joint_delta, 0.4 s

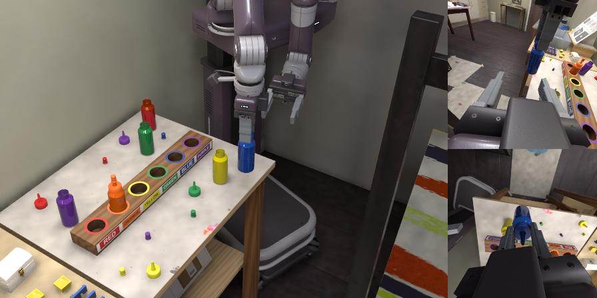R joints 32 22 31 94 -1 33 -71, 388 -393 241, 0 -1 -100, 64 -77 1, 32. L joints -56 57 20 108 -1 -80 0, 347 -249 212, 52 -82 -26, -84 -54 1, 68. Torso joints 833. Base. Camera 1171 -1065 997, -62 48 -62, 61 79 0

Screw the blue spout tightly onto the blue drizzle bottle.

R454450503545507504079490 B500500500
